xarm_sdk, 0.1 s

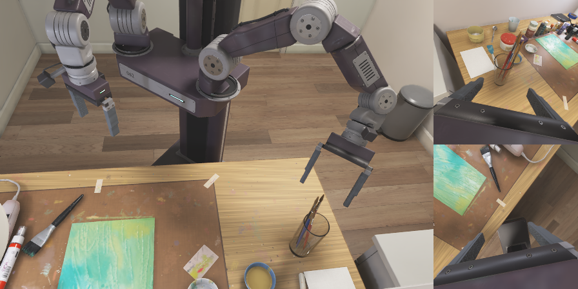R 406 23 226, 0 0 -100, 0 -100 0, 110. L 196 621 168, 67 -1 -74, -1 -100 0, 110. Camera 724 567 796, -58 -31 -75, -55 83 8
right.set_servo_cartesian([405.5, 22.7, 226.0, 179.9, 0.0, 0.0])
right.set_gripper_position(850)
left.set_servo_cartesian([196.5, 620.9, 168.0, 179.7, -42.1, -0.1])
left.set_gripper_position(850)

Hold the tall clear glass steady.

right.set_servo_cartesian([405.9, 22.6, 225.7, 179.9, 0.0, 0.0])
left.set_servo_cartesian([205.0, 633.2, 130.8, 179.9, -51.5, 0.0])
